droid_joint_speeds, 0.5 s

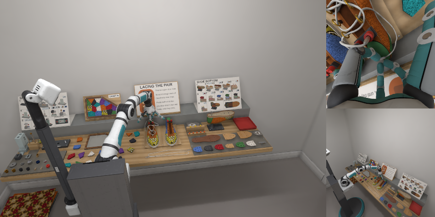R joints 22 57 51 -3 68 -19, 736 -281 131, 5 -7 -100, 100 -4 5, 13, tips 0 -14 132, 112 -37 129, 9 12 133, -9 11 133, -113 -37 129. Torso joints 693. Base. Camera -833 -279 1203, 85 -6 -53, -10 -99 -5

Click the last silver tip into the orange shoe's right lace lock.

[-0.02, -0.15, 0.13, -0.06, -0.03, 0.59, 0.92, 0.000, 0.000, 0.000, 0.000, 0.000, 0.000, 0.000, 0.000, 0.000, 0.000, 0.000, 0.000, 0.000, 0.000, 0.000, 0.000, 0.000, 0.000, 0.000]
